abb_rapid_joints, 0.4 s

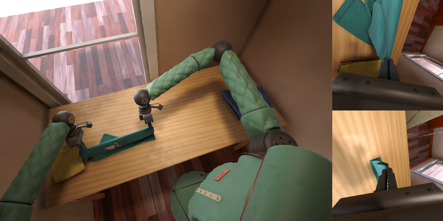R joints 94 38 -102 116 -65 74 9, 589 -28 154, -40 21 -89, -79 41 45, 4. L joints 99 46 -107 95 104 -105 -70, 751 319 171, -41 22 -89, -78 42 46, 4. Torso joints 658. Base. Camera 284 154 1001, 33 -34 -88, -72 -69 0
T_ROB_R: MoveAbsJ [94.0,37.9,-101.7,115.7,-64.7,74.1,9.2], vmax, fine, tool0;
T_ROB_R: g_MoveTo 4.2;
T_ROB_L: MoveAbsJ [98.7,46.4,-106.9,95.4,103.6,-104.5,-70.1], vmax, fine, tool0;
T_ROB_L: g_MoveTo 3.6;
Set_torso [657.9];
Set_base [0.0,0.0,0.0];

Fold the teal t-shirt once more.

T_ROB_R: MoveAbsJ [94.0,37.9,-101.7,115.7,-64.6,74.1,9.1], vmax, fine, tool0;
T_ROB_R: g_MoveTo 5.8;
T_ROB_L: g_MoveTo 5.0;
